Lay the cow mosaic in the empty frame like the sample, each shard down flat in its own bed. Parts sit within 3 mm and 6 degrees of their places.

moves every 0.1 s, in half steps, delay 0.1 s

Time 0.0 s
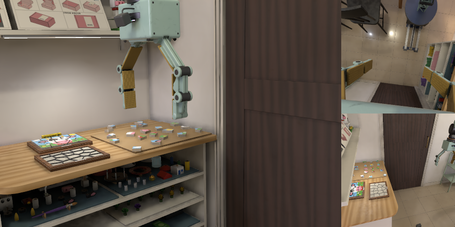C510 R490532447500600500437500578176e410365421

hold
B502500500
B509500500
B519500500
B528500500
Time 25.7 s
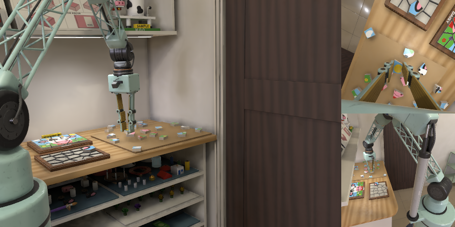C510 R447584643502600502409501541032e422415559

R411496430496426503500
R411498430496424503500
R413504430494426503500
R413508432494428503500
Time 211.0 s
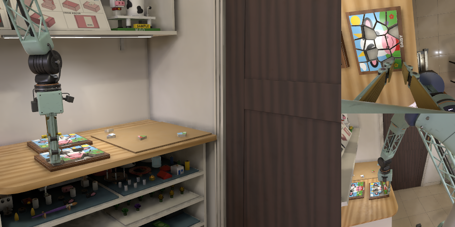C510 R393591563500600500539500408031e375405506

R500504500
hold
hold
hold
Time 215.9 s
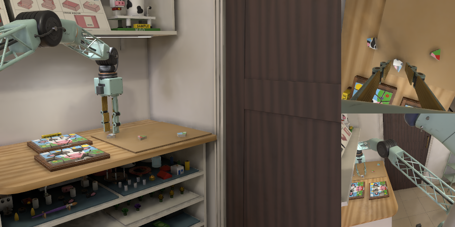C510 R430589666500600500574500433056e393478557

R502518502500498500500
R500514500
R500508500
hold
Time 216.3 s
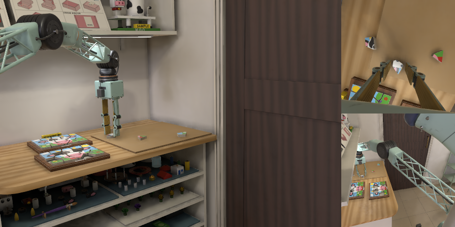C510 R430592666500600500574500433056e393480557

R500502500500500500460
R500500500500500500460
R500500500500500500460
R500500500500500500460
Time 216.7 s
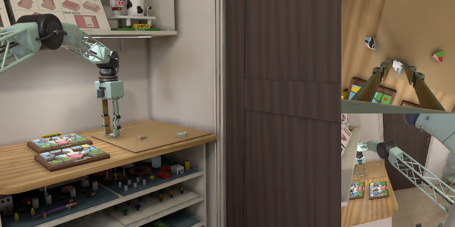C510 R430593666500600500574500433041e393480557

R500500500500500500460
R500500500500500500490
R500500500500500500490
R500500500500500500490
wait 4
R500484500
R500470498
R497470492
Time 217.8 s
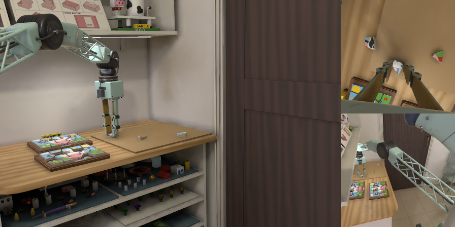C510 R430591666500600500575500433040e393479557

R493486485
R489496471
R483496458500504500500
R479494449500518500500
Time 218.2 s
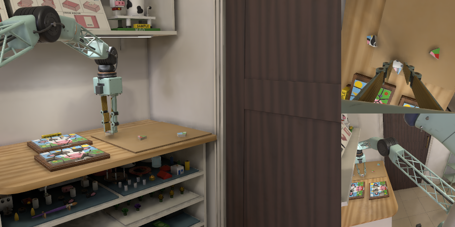C510 R428588662500600500574500433040e392468553

R478496445498536500500
R481496446496556501500
R481498448496570503500
R481498450496576503500
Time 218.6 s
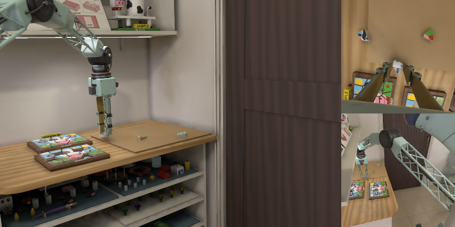C510 R424587650500600501549501413040e389454546

R481498450498576500500
R479498451498576500500
R479496449498576500500
R481496450496576503500
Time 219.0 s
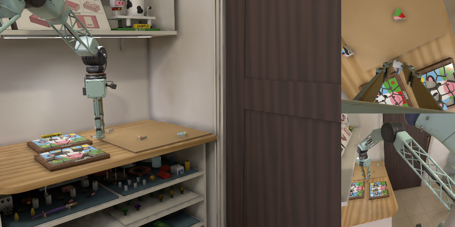C510 R419587638501600501487501401040e386443540

R481498450496576503500
R481500450498578502500
R481498450498578500500
R481496450498576500500
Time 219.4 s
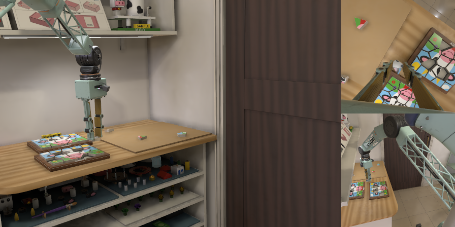C510 R416587629500600501441501419040e384435534

R479498451496576501500
R479498449496576503500
R481498450498578502500
R481498450498578502500
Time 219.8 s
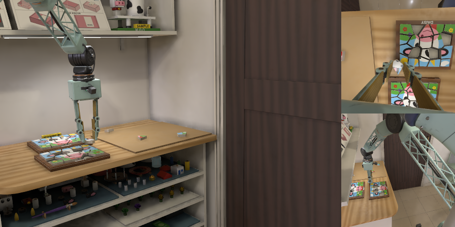C510 R411587618500600501407501464040e382428529

R481498450498576500500
R481498450496576501500
R481498450496574503500
R485498458498566502500
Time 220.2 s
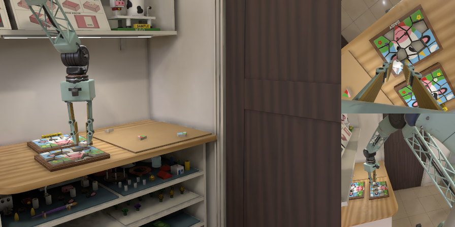C510 R407586608501600501402500521040e380421524

R486498464498554500500
R490500475498538500500
R494498487498522500500
R499500494
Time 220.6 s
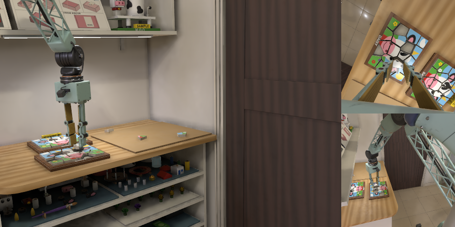C510 R405586601501600501416500554040e379418521

R500500498498502500500
hold
hold
R500508500
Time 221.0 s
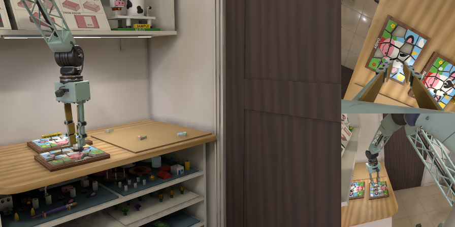C510 R405586601500600500417500556040e379418521

R500516498
R500520498
R500516500
R500510500
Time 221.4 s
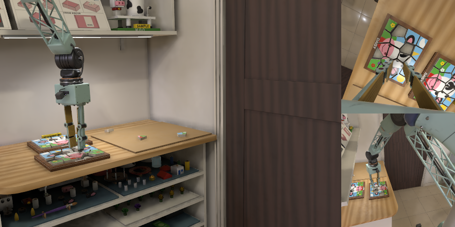C510 R405589600500600500417500556040e379420522

R500506500
hold
hold
hold
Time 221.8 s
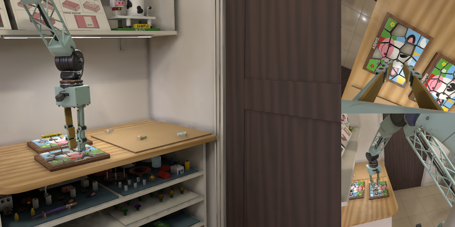C510 R405590600500600500417500556040e379420523

hold
R500500500500502500510
R500500500500502500506
hold
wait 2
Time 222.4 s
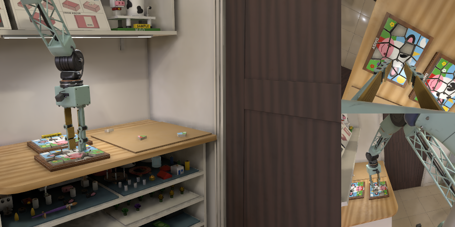C510 R405590600500600500417500556046e379420523

R500494500
R500486502
R503488504
R505496505500500500471
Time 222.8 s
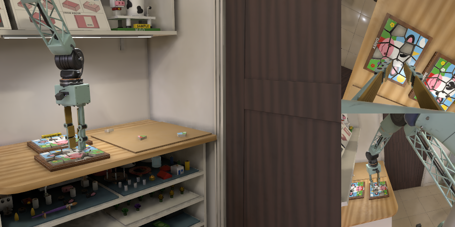C510 R405588601500600500417500556046e379420522

R505504503
R502504500
R500506500
R500508500
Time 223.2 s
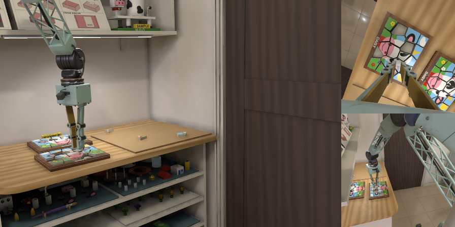C510 R405589601500600500417500556017e380420523

R500512500
R500512498
hold
R500504500
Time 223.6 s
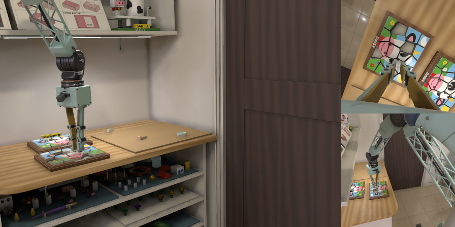C510 R405591601500600500417500556017e380421523

hold
hold
R500492500
R502480502500500500504
R509482515
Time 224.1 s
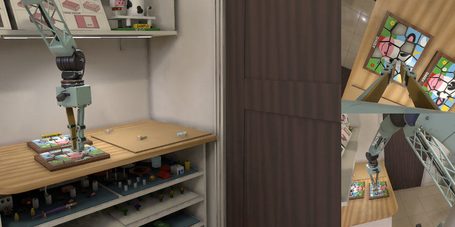C510 R406588602500600500417500556017e380420523

R518494535500500500508
R535502565
R552500591500500500504
R561502607500502500500
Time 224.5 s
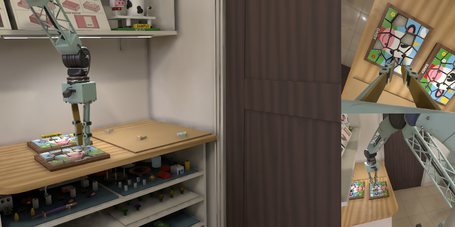C510 R413588614500600499417500556029e384428528

R562504611502502500503
R562504615504502499500
R560502615506502499504
R554504613506502497500
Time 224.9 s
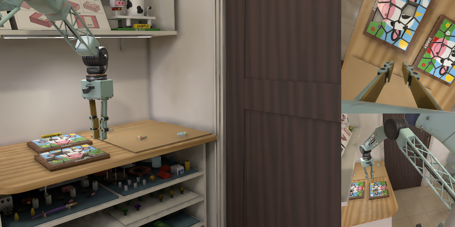C510 R425588638499600498418500557036e391448541

R545504608506502497504
R530504604
R518504596506502497504
R501502587
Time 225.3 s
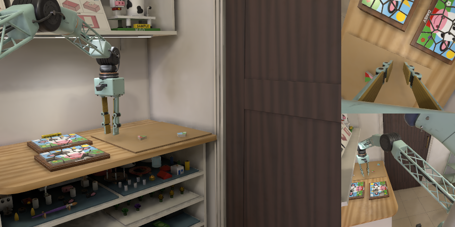C510 R432588659499600498419500559045e395472553

R485502580504500497503
R462502575504500497500
R437506572504502499504
R413504560
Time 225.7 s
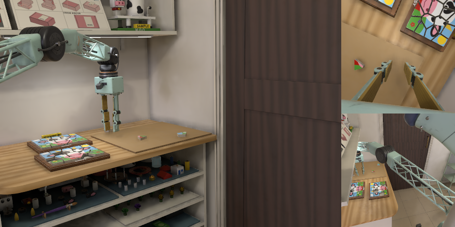C510 R425588674499600499419500559052e391495563

R399502548
R402500535
R421500526502502500500
R448502515
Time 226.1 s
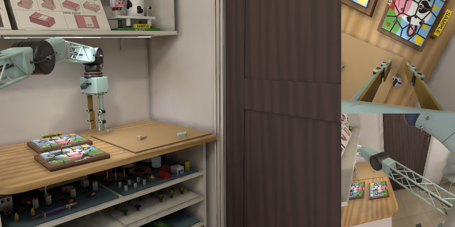C510 R405589682500600500420501560052e379501567

R467500508
R484500503
hold
hold
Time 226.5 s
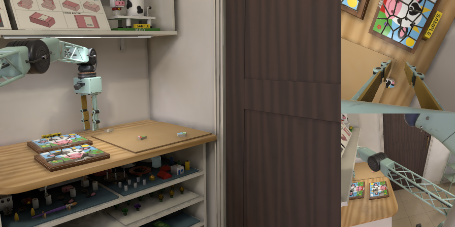C510 R401589683500600500420500560052e377500568

hold
B503500500
B513499500
B528499500
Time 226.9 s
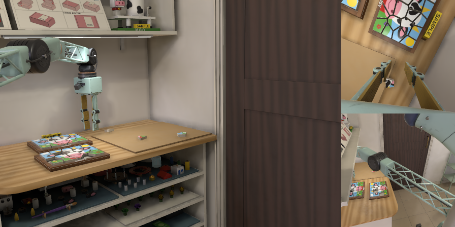C510 R403588684500600500420500560052e379500568

B541500500
B547500500
B546500500
B537500500
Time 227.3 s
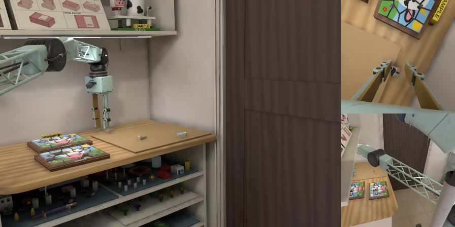C510 R419589697500600500420500560052e393500580

B522500500
hold
hold
hold
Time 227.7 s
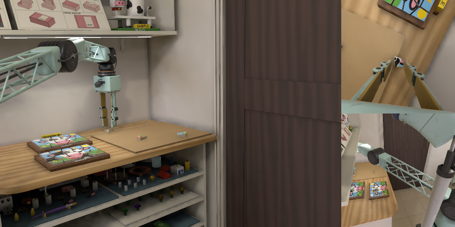C510 R421588699499600500420500560052e398501584

hold
hold
hold
R498510502500488500500
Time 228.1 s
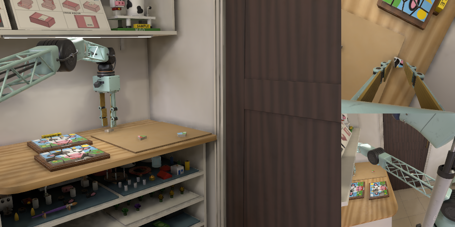C510 R421589699500600500420500560052e397500583

R496518503500478500500
R496528503500482500500
R500526500
R500520502
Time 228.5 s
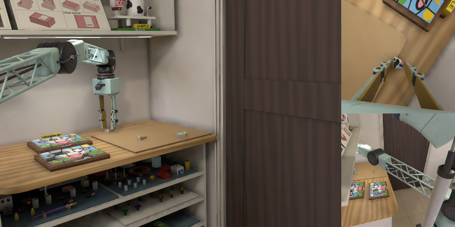C510 R421593699500600500414500551052e397503584

hold
R500500500
R500500500500500500460
R500500500500500500460
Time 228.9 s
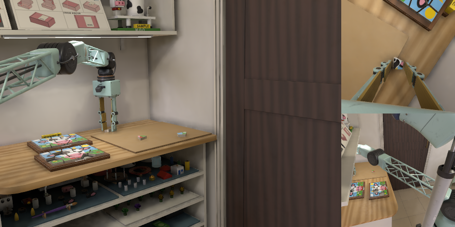C510 R421594699500600500414500551052e397503584

R500502500500500500460
R500498500500500500460
R500502500500500500490
R500502500500500500490
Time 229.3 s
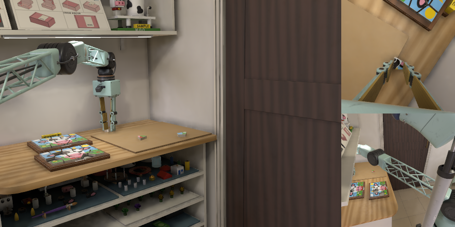C510 R421594699500600500414500551038e397503584

R500500500500500500490
hold
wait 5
R498500498
hold
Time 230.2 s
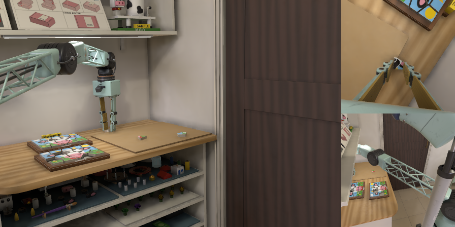C510 R421594699500600500414500551038e397503584

hold
hold
R496498503
R492496503
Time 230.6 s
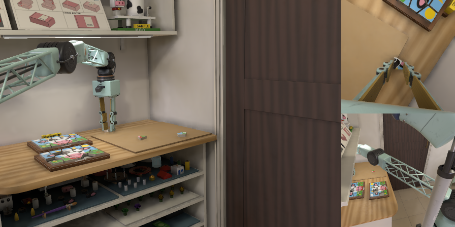C510 R420594700500600500414500551038e397503584

R481496507
R471498511
R475502510
R485504505500500500512
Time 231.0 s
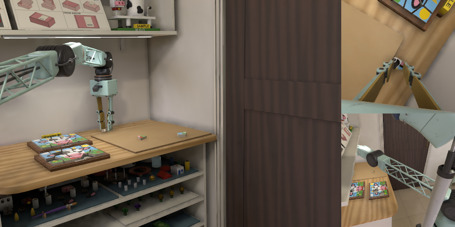C510 R416594701500600500414500551038e394506585

hold
hold
hold
hold
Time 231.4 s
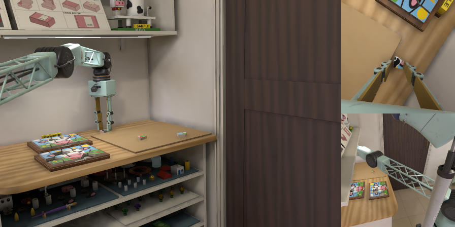C510 R415594701500600500414500551050e394506585

hold
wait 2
R498500498500506500500
R495502495500510500460
R495500495500508500460
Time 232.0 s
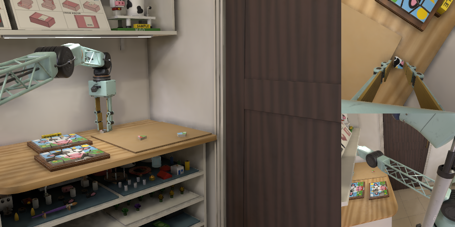C510 R415594701499600500415500553050e394504585

R498498498500504500460
R500500500500500500460
hold
hold
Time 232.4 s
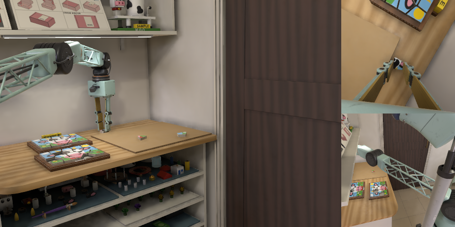C510 R414594701500600500417500555036e393503585

hold
R500478500
R502458500
R514458498500498500500
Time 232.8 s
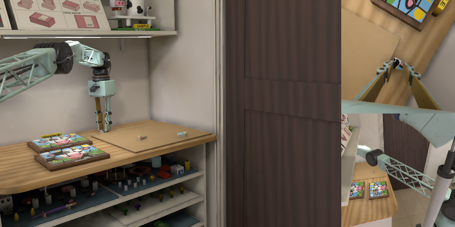C510 R415592701500600500416500555036e393501585

R530482495500494500500
R559494488498488500500
R584492482500482500500
R603496474500476502500
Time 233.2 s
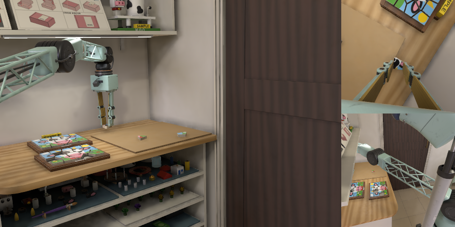C510 R423587699500600500413500549036e400502583

R612494467500474500500
R615498460500474500500
R612498453500474498500
R602496442500474498500
